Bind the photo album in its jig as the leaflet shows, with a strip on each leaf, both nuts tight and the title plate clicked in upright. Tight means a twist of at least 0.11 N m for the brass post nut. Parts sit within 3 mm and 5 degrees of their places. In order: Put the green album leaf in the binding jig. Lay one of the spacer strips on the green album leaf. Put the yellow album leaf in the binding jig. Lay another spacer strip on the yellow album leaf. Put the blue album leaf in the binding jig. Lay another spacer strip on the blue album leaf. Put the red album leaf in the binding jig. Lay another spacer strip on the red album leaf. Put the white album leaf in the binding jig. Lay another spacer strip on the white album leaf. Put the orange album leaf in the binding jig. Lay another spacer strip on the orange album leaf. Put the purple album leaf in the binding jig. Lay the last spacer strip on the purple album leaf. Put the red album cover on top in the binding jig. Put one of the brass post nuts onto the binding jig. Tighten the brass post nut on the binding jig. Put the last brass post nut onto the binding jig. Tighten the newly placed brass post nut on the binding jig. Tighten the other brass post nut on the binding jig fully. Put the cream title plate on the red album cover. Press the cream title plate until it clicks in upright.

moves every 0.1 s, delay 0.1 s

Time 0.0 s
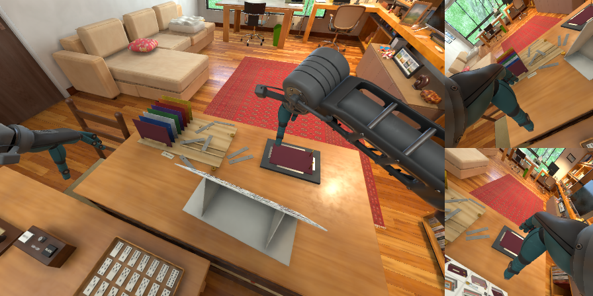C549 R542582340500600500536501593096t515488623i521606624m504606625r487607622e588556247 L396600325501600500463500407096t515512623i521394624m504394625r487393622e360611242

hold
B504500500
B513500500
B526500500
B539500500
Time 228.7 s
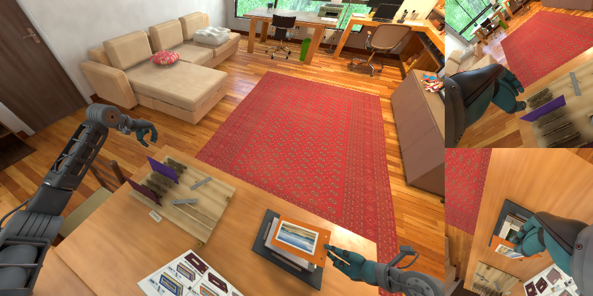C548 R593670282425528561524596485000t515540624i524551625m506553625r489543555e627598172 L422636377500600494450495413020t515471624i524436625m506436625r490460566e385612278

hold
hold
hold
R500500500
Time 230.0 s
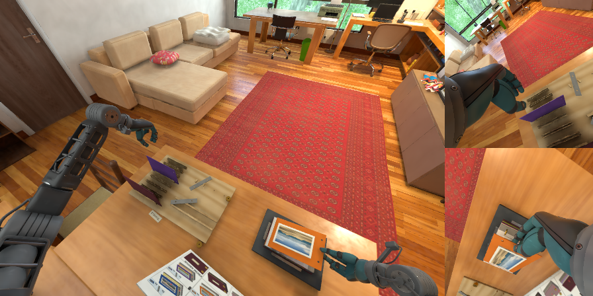C548 R594680281426540554533592477000t515540624i524552625m505553625r489543555e626601177 L422635377500600494450495413020t515471624i524436625m506436625r490460566e385612278

R499508501497500496500
R500505500498500497500
hold
hold
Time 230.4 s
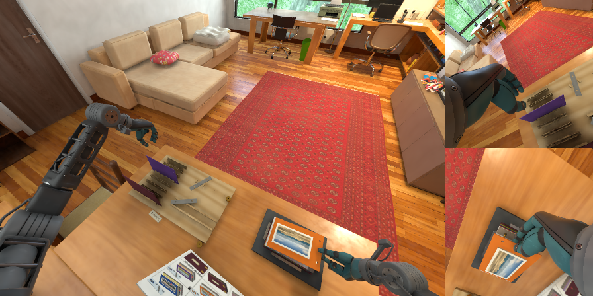C548 R594683282429546553538589474000t515541624i524552625m505553625r489543555e625603179 L422635377500600494450495413020t515471624i524436625m506436625r490460566e385612278

R500500500
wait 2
R500501500
R500502500
R500503500
R500503500501500499500
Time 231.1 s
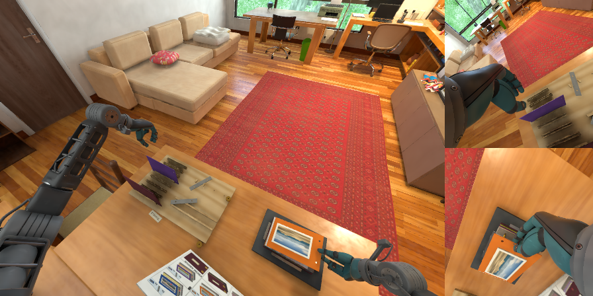C548 R594684282429546553538589474000t515541624i524552625m505553625r489543555e625603180 L422635377500600494450495413020t515471624i524436625m506436625r490460566e385612278

R501504500
R501504500
R500505500
R500505500
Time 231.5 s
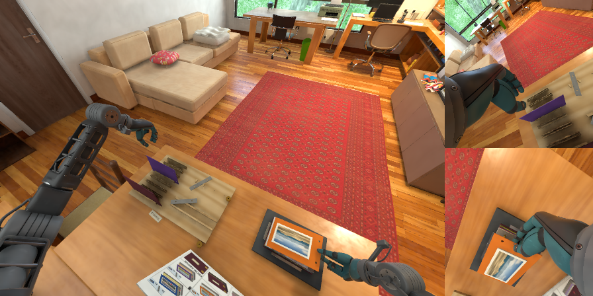C548 R595685282429546553539589475000t515541624i524553626m505553625r489543555e625604180 L422635377500600494450495413020t515471624i524436625m506436625r490460566e385612278

R500505500
R500505500
R500504500t502515494i497490496
hold
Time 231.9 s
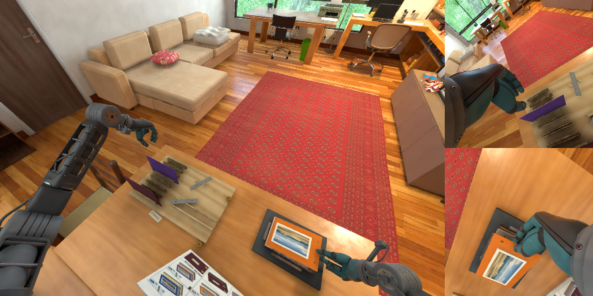C548 R594688282429546553539589475000t515541624i524553626m505553625r489543555e625605180 L422635377500600494450495413020t515471624i524436625m506436625r490460566e385612278

hold
hold
R500501500499500499500
R500501500498500497500
R500502500498500496500
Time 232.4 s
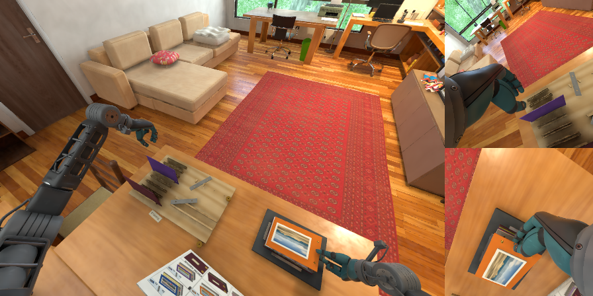C548 R594688282430547553540588474000t515541624i524553626m505553625r489543555e624605180 L422635377500600494450495413020t515471624i524436625m506436625r490460566e385612278

R500502500498500497500t501512496i498492497m500494497
R500501500499500498500t500504499i499497499m500498499
Rt500499500i500501500m500501500
Rt500497500i500503500m500503500
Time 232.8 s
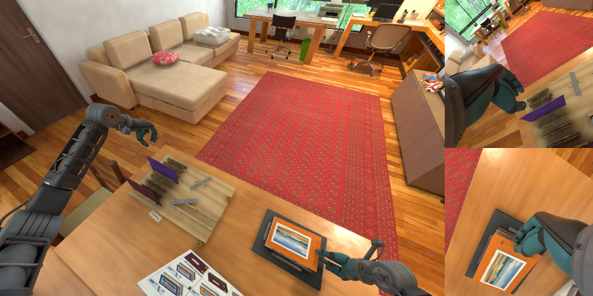C548 R594689282431551552543586472000t515540624i524553626m506554625r489543555e624605181 L422635377500600494450495413020t515471624i524436625m506436625r490460566e385612278

Rt500495500i500505500m500505500
Rt500493500i500508499m500506499r500498505
Rt500496501i499505500m500504500r500499505
Ri499502500r501499505
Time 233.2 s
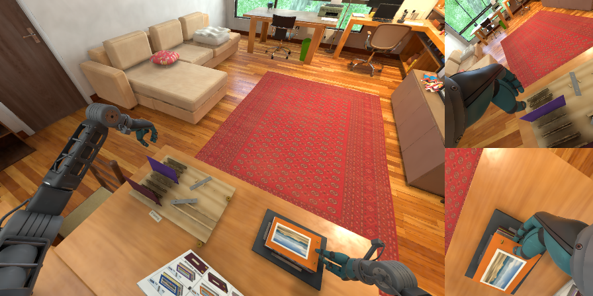C548 R594689282432551552543586472010t515534624i524560625m506560625r489541558e624605181 L422635377500600494450495413020t515471624i524436625m506436625r490460566e385612278

Rm501500500r501499506
R502500499
R504500497r500499504
R508500495
